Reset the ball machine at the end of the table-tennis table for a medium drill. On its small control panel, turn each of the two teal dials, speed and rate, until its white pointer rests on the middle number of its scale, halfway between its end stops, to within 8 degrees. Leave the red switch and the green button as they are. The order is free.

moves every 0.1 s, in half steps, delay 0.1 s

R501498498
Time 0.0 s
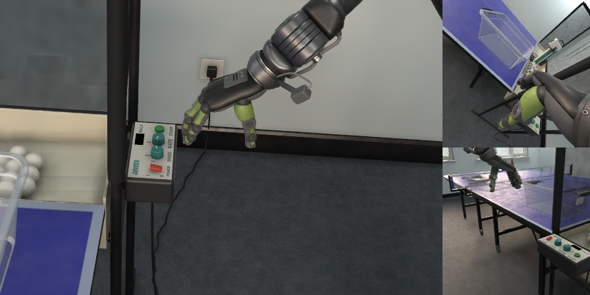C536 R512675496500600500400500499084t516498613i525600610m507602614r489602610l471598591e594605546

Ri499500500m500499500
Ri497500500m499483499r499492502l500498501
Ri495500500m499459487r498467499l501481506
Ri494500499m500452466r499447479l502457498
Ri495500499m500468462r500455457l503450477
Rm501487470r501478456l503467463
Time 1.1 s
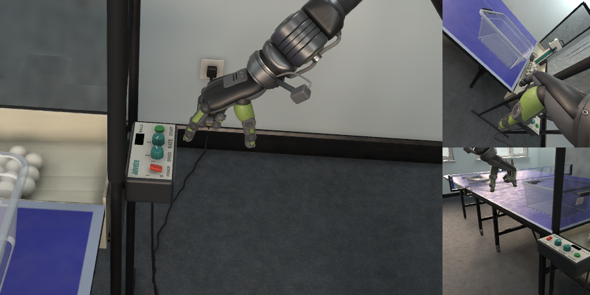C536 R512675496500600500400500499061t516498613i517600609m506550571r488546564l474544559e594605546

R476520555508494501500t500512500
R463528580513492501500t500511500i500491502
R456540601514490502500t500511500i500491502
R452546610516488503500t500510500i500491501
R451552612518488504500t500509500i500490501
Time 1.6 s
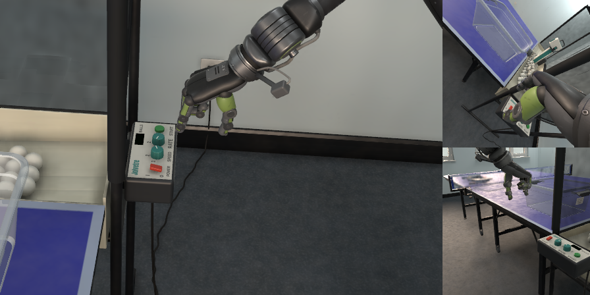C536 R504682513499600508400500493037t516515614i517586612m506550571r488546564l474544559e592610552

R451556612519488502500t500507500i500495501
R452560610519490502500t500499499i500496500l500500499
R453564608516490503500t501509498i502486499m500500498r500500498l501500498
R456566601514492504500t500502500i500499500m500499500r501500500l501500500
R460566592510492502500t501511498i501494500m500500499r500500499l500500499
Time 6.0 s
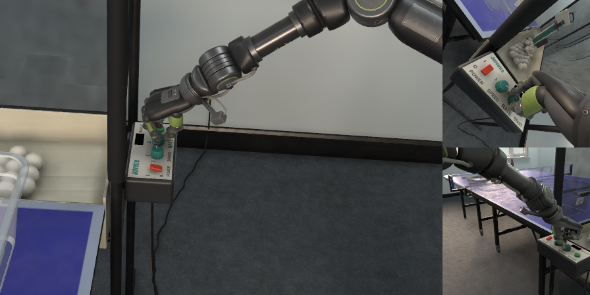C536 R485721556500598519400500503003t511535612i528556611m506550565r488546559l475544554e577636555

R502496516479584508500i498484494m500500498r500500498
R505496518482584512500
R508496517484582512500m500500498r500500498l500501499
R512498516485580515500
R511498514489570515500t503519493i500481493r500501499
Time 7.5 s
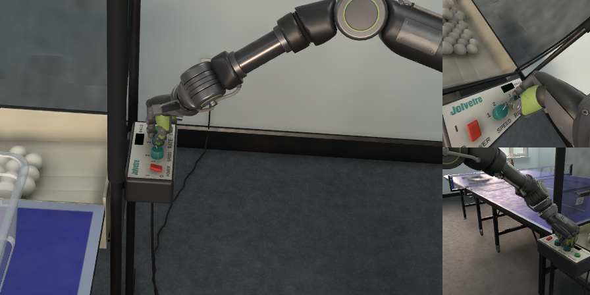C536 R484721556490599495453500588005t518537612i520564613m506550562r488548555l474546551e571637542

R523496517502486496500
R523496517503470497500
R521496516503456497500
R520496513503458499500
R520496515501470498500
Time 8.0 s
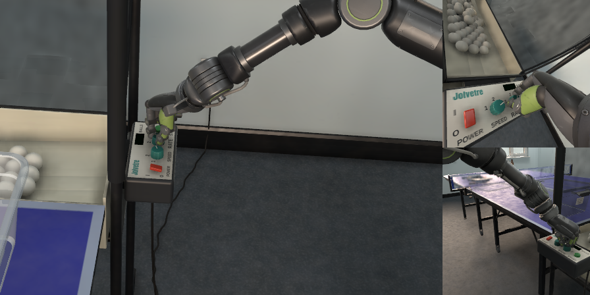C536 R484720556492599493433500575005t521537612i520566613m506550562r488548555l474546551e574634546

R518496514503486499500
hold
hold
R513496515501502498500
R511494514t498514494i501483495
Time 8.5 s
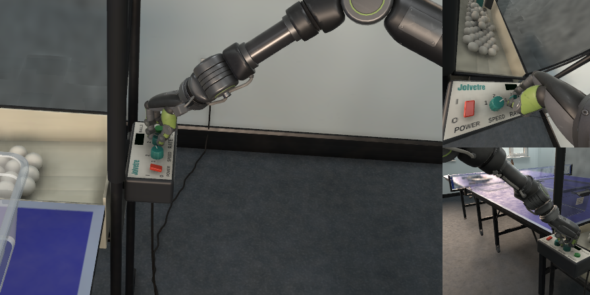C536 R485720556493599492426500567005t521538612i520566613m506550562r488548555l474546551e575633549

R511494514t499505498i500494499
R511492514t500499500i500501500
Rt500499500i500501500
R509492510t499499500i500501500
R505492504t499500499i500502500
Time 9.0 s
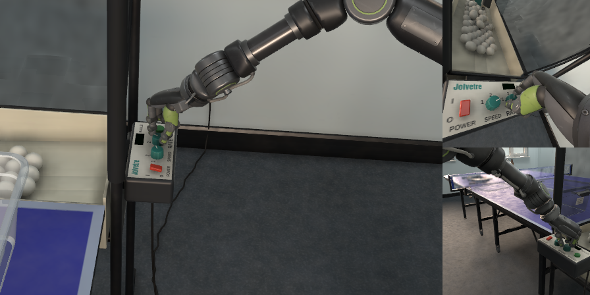C536 R486719558493599493427500568010t522533613i520568613m506550562r488548555l474546551e576633550

R501490498t498497499i499505500m500500501r500500501l500500501
R500480496t496492499i498511500m500500505r500499504
R499472493500502500500t495491500i497510500m500499506r500499503l500499503
R502464486500514500500i498507500m500500506r500499505l500498504
R506464476500530500500t498497501m500500504l500499505
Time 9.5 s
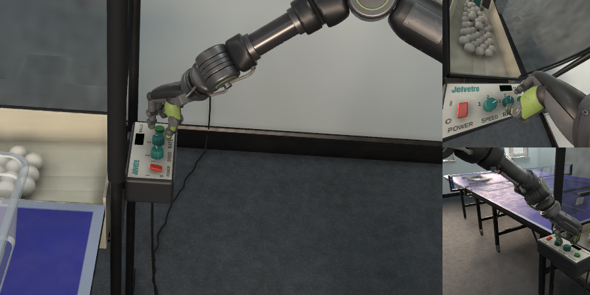C536 R486716558493600493428500569021t518525612i519574613m506549567r488547558l474545553e576632550

R509474465502550501500i499502500m500501503r500500504e483488444
R508490458502562501500r500500503l500500503
R508512458502554501500
R506526466500536500500
R506534481
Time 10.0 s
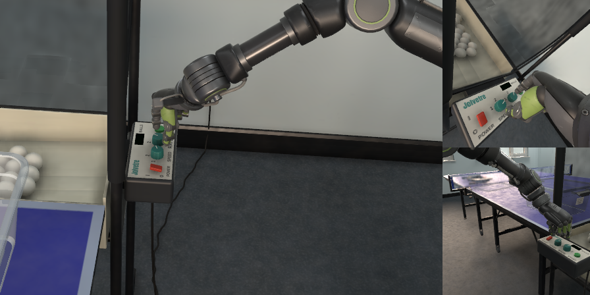C536 R487713549491600497460499592024t517523613i517576613m506550570r488546563l474544558e572631539

R504534491t499503500i500497500
R503528497500500500500t500506500i501495500
R501518498
Rt500505500i501495500
Rt500504500i501494500
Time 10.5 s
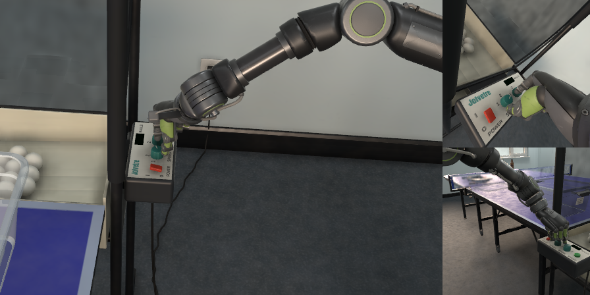C536 R487718548489599498465498594018t516528613i518575613m506550570r488546564l474544558e570636536

R502518496t500504500
Rt500504500
Rt500505500i501494500
Rt500499500
Rt500499500
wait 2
Ri500497500
Rt501508498i501493500
Rt501509497i501492499m500499499r500500498l500500499
Ri501491499m500499498l500500498
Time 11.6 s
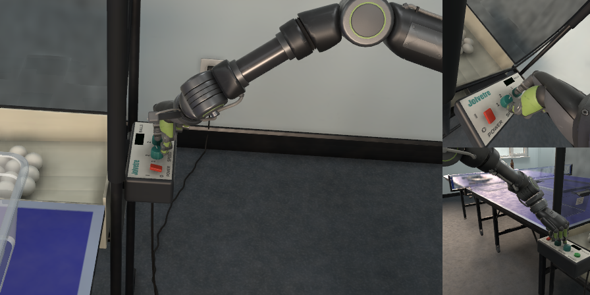C536 R487718548489599498465498594014t516532614i518574613m506550570r488546564l474544558e570636535

Rt501507498i501490499m500500497r500500498
Rt501506498i502489499m500500497r500500498l500500498
Rt501507498i502488499r500500498l500500498
Rt501508498i502486499m500500498r500500498
Rt502509497i502486498m500500498r500500498
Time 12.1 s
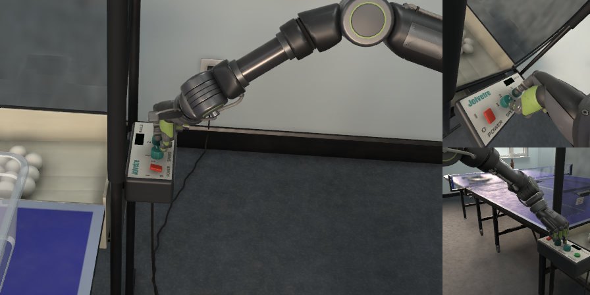C536 R487718548489599498465498594008t516537612i518574613m506550567r488546561l474544555e570636535

Rt502507498i501492499m500500498l500501499
R500510504
R501500503t501501499i499501500m500500501r500500501l500500501
R499490502502498496500t501496501i500503500m500500504r500500503l500499503
R496482500503494493500t500487502i499511501m500501505r500500505l500499504
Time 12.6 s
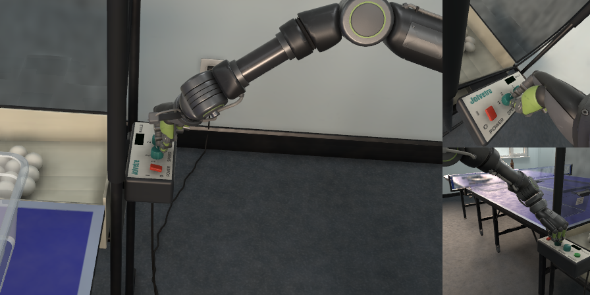C536 R488719547490599497464500593000t516542611i519561612m506550565r488546559l474545554e570636536

R493474497503488488500t500481502i498515501m500500505
R492474492505484485500
R493478490505482485500t500492501
R495486491504486486500
R496492494502490490500
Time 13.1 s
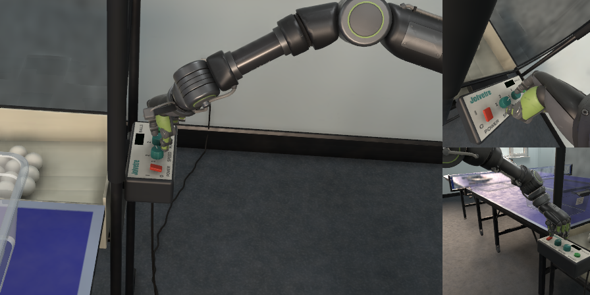C536 R486714547501600499456501590023t516524613i518576613m506550571r488546564l474544558e570637535

R499494497
hold
hold
hold
R501510498501500503500
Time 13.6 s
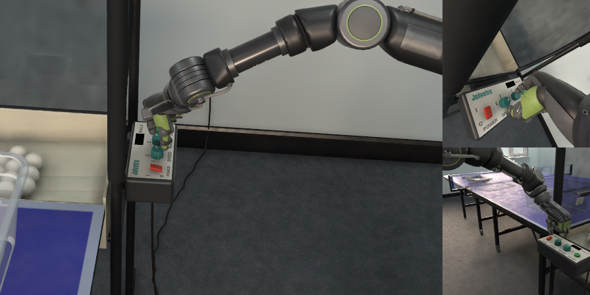C536 R485713547505600500452502588024t516523613i517576613m506550571r488546564l474544558e570638535

R502522496502502505500
R502530496503502503500
R502528496t500504500i500503500
R503522499502500501500t500506500i500501500
R503516499t500506500
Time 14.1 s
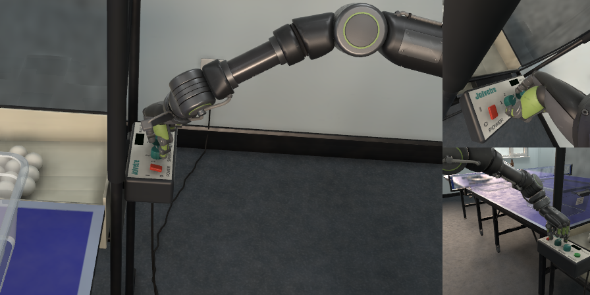C536 R485719546503600501453500588023t516525613i517578613m506550571r488546564l474544558e569641534

Rt500505500i499500500
Rt500505500
Rt500504500
Rt500501500i500499500
Rt500499500i500498500
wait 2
Ri500499500
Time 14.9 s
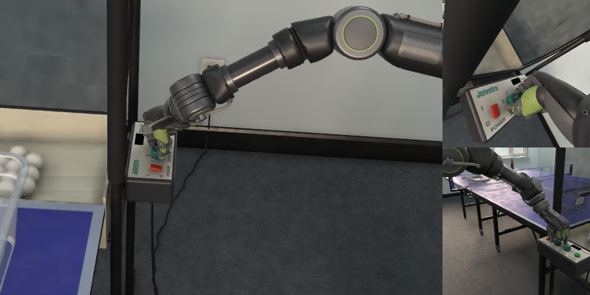C536 R485720546503600502452500588018t516530614i517577613m506550571r488546564l474544558e569642534

Ri500499500
hold
Ri500499500
Ri500499500
hold
Rt500505499i500501500m500500499
Rt501511497i501495500m500500498r500500498l500500499
Rt502517494i502488499m500499497l500500498
Rt502519493i502485498r500500498l501500498
Rt502519493i501487498m500500497r500500498l501500498
Rt502519494i501488498m500500497r500500498l501500498
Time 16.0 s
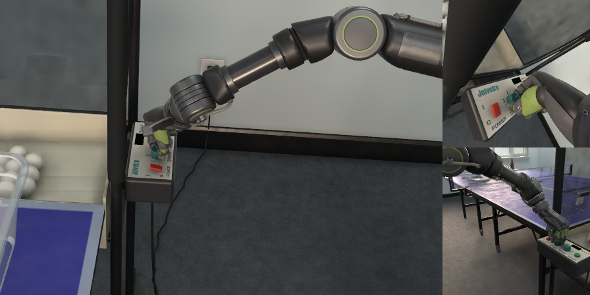C536 R485721546503600502452500588009t516534612i518569613m506549568r488546562l475544556e569642534

Rr500500498
Rt503519493m500500497r500500498l500500498
Rr500500498l500500498
Rm500500497r500500498
R500498504500498500500
R501498503500490500500m500500498r500500498l500500499
R501498503503480499500
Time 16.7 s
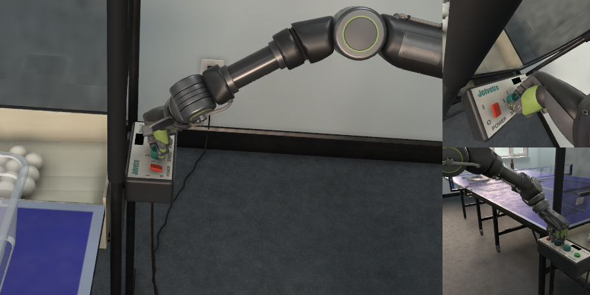C536 R485720546503600502452500588009t516535613i518569613m507549563r488546558l475544553e569642534

R501498503503470499500
R499498502503462497500
R499498502503458497500m500501499r500501499l500501499
R499498502503458497500
R499498502503458497500e509480519
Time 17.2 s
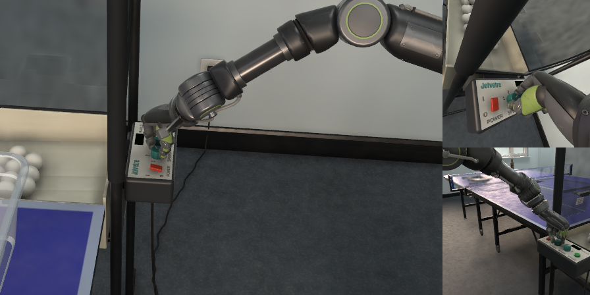C536 R486720546504600504432500573009t517535613i518570613m507550562r488547556l475544552e570637538

R499498502503458497500
R499498502503458499500
R499498502503458499500
R497498501503458499500
R498498499504458500500
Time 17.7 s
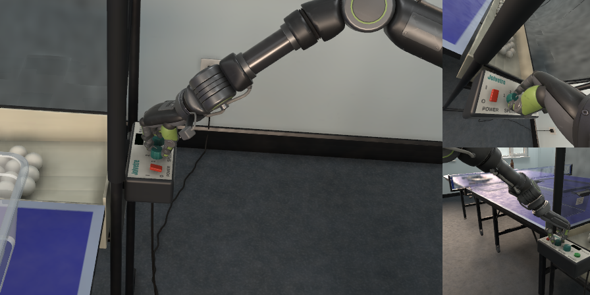C536 R486720546504600508411500546009t517535613i518570613m507551561r488547556l475545551e573633543

R498498499504456500500
R498498499504456500500
R498498499504458500500
R498498499504458500500
R498498499504458500500
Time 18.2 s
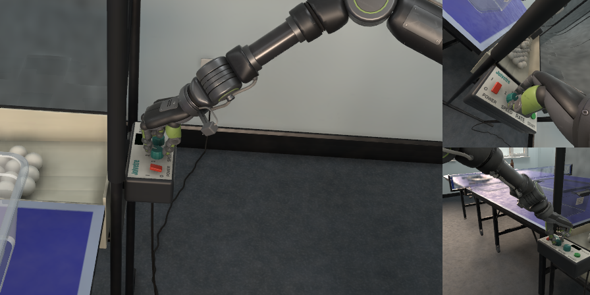C536 R486720546501599513401500513009t517535613i518570613m507551561r488547556l475545551e575634550

R498498499504460502500
R499498497502468501500
R499498497502478501500t500518493r499501499l499501500
hold
hold
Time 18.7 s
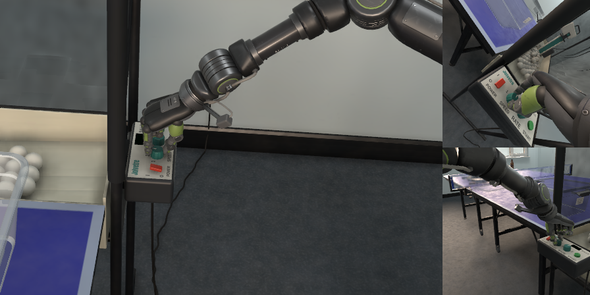C536 R486720546498599515401500485009t517535613i518570613m507551561r488548556l474545551e578638557

hold
hold
R499498497505490502500
R499498497510484502500
R499498497510482502500
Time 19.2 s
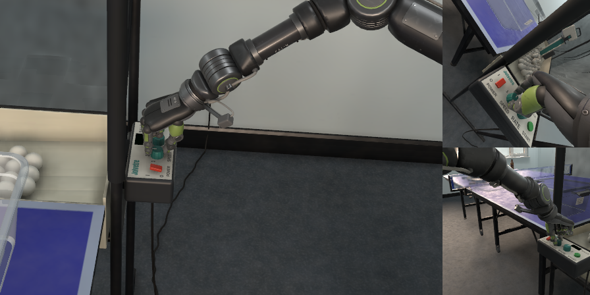C536 R486720546497599516402500482009t517535613i518570613m507551561r487548555l474546551e578638558

R499498497508484501500
R499498497505490502500
Rt500514495i501490498
R499496497t500505499i501497500
Rt500499500i500501500
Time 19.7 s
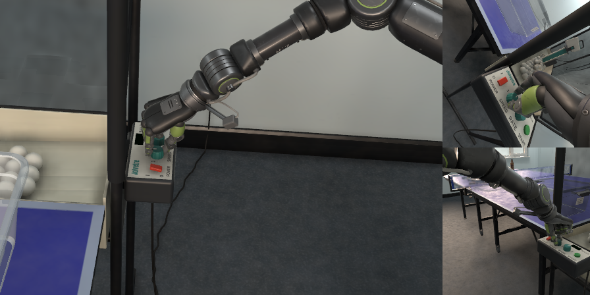C536 R486720546494597521404500472009t517535613i518570613m507551561r487548555l474546551e579638559

R499494497t500499500i500501500
R501492498t500499500i499502500
R501490498t500499499i499503500
R503486499t500494499i499507500m500500501r500500501l500500501
R502480496t500490499m500500502r500501503l500500502
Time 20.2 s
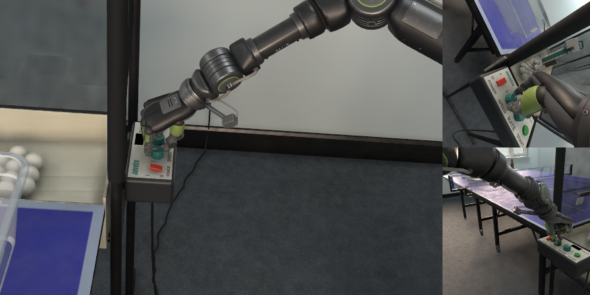C536 R485720546493597522404500472013t516532614i518571613m507551561r487548555l474546551e579638559

R503472499500502500500t500492500i500504500m500499506r500499504l500499503
R500468504500514500500i500503500m500498505r500498506l501498505
R501468513498530499500m500500506r500499503
R499474522496552500500r500500502l500500502e491464466
R500482530496570500500m500501503r500500502l500500501
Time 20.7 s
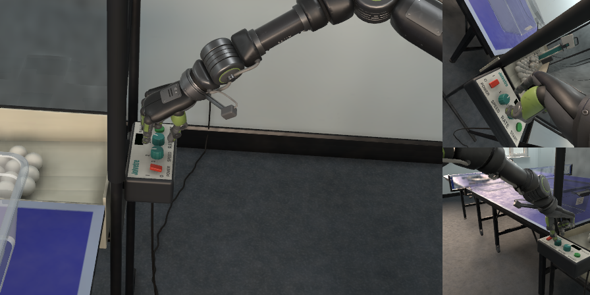C536 R485714548495598521402500480023t516523613i518575613m507549567r488547561l474544556e580634558

R499492537496578500500m500500502l500500501
R499502537496574500500r500499502l500500502
R499514532497556501500
R498522523499536502500
R501524512500516500500
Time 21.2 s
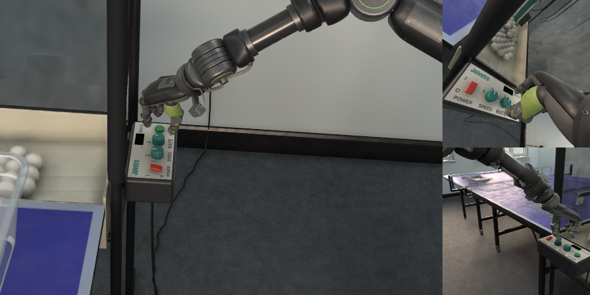C536 R485713556506598516407500536024t516523613i518575613m507550570r488546563l474544558e576631549

R501522503
R503518499500500500500
R501516498t500502500i500496500
R503514499t500505501i501494500
R501512498
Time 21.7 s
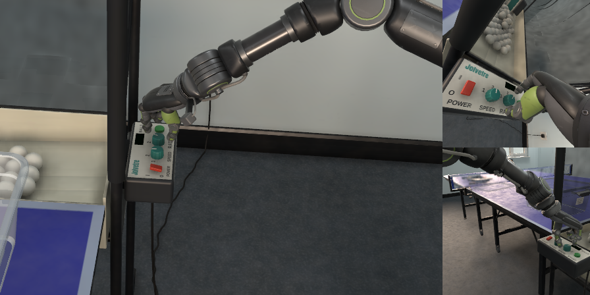C536 R485719558508598516410500543023t516523613i518575613m507550570r488546563l474544558e574635547

Rt500504500i501495500
Rt500506500i500495500
Rt500506500i500495500
R503498499t500505500i500498500
Rt500504498i500496499
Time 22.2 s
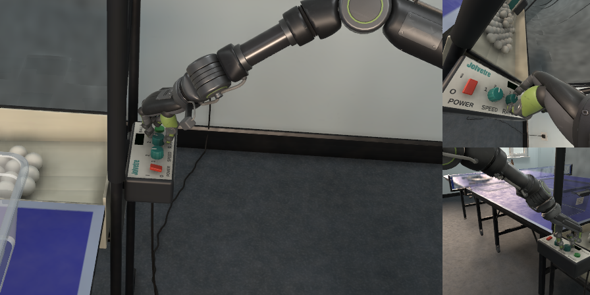C536 R485720558508598516410500543013t516530614i519567613m507550570r488546563l474544558e573636547

Rt501511496i502489498m500500498r500500498l500500498
Rt502517493i503482495m500500497
Rt502518493i503481495r500500498l501500498
Rt502518494m500500497r500500498l501500498
R503496497500496500500r500500498
R503496497500490500500m500500497r500500498l500500498
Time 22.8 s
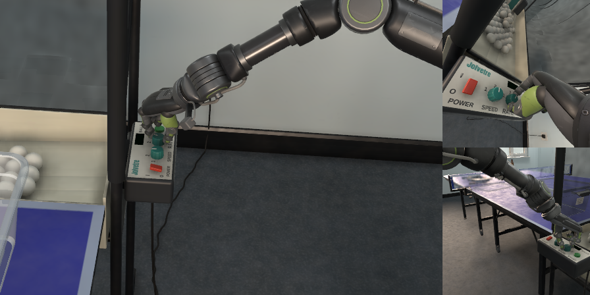C536 R485721558507598516410500543010t516531613i519566613m507550567r488546561l475544556e573636547

R503496499500480500500r500500498l500500498
R503496499500472500500
R503496499502466501500m500500498r500500498l500500498
R503496499499464502500
R503498497500462500500m500500498r500500498l500500498
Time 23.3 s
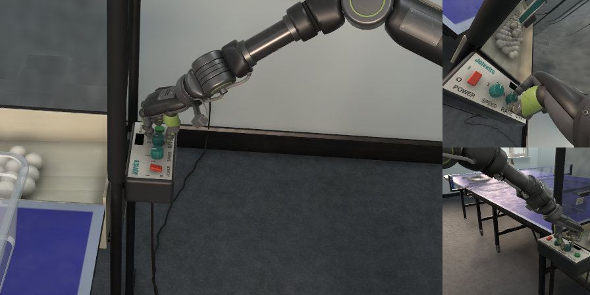C536 R485720557504598517403500524010t516532613i519566613m507550564r488546558l474544553e575636551

R503498497500462500500
R503498497500468500500
R503498499500476500500m500501499r500501499l500501499
R503496499500484500500
hold
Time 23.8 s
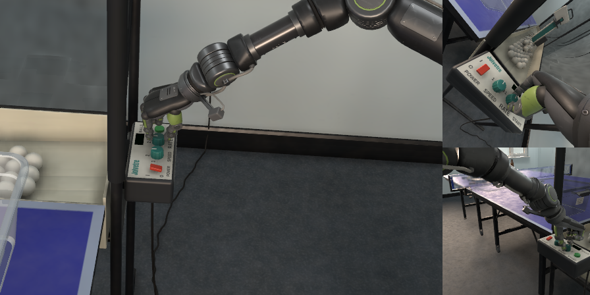C536 R485721557500598518400500498010t516532613i519566613m507550562r488547556l474545551e578638558

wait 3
Rt502513496i502487497r500501499
R503494499t501505499i501495499r500500499
Rt500499500i500501500r500499500
R503492499t500499500r500500501
R501488498t500498500i500501500
R502486496t500498500i500502500
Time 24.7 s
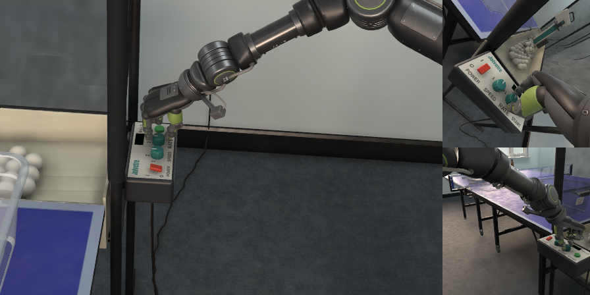C536 R485720558499598518400500496013t516530613i519568613m507551561r488547556l474545551e579638559

R502480496t500495500i499507501m500500501r500500501l500500501
R505472498t500494500i499508500m500501503r500500502l500499503
R512452499494500499500m500500504r500498503l500499505
R522436499487502499500i499504500m500499506r500498503
R545426502482504501500t500493500i499507500m500499505r500499503e554460546
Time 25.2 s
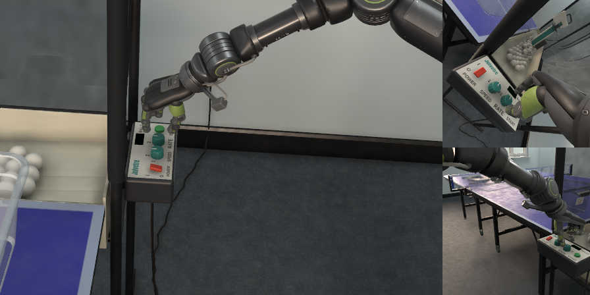C536 R485714557499599517400500496023t516524613i518575613m507551564r488547558l474544553e581636561

R565426500480504500500t500490500i499510499m500500503
R574438500480504500500m500500502r500501503l500500502
R571452498486504498500t500494500l500500502
R551472498492502499500m500500502r500500502
R529486498496500498500
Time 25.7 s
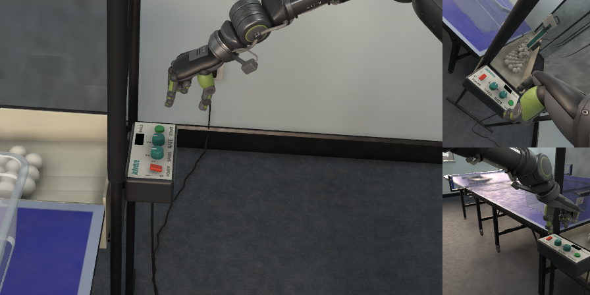C536 R499699558499600502400499499036t516515613i517583613m507550569r488546562l474544557e597628573

Rr500500501
hold
hold
hold
hold
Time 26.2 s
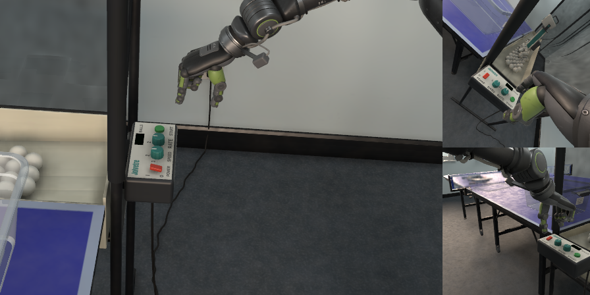C536 R502697557500600500400500499037t516513613i517583613m507550571r488546564l474544558e601628575

hold
hold
hold
hold
hold
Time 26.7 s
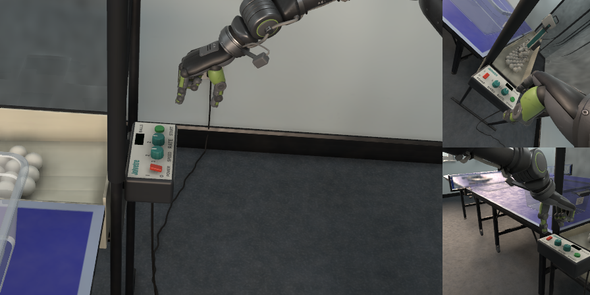C536 R502697557500600500400500499037t516513613i517583613m507550571r488546564l474544558e601628575

hold
hold
hold
hold
hold
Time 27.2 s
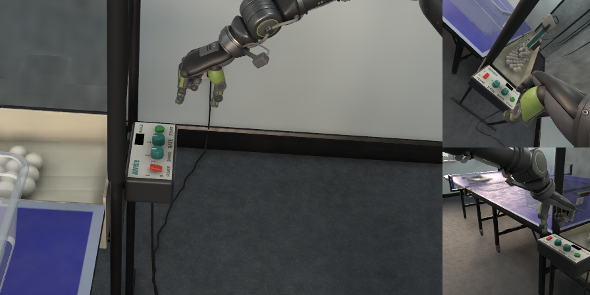C536 R502697557500600500400500499037t516513613i517583613m507550571r488546564l474544558e601628575

done
